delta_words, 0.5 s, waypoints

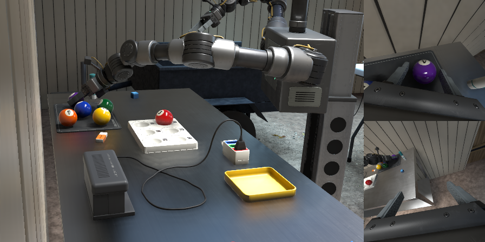R 73 239 2068, -71 61 -36, -32 17 93, 110. L -360 432 1545, -77 62 16, 21 0 98, 76. Base. Camera 470, 1 31 95, 100 -3 0

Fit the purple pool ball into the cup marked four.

R right 1 L left 1 down 3 away 1 tipaway 0 close 40 B500500500
